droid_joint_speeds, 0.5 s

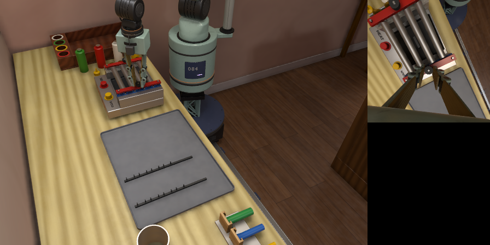R joints 33 23 124 0 33 164, 523 -321 151, -1 0 -100, 30 96 0, 28. Torso joints 34. Base. Camera 1701 -249 980, -73 8 -68, 11 99 0

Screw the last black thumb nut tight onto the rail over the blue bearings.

[0.00, 0.00, 0.00, 0.00, 0.00, 0.00, 0.75, 0.000, 0.000, 0.000, 0.000]
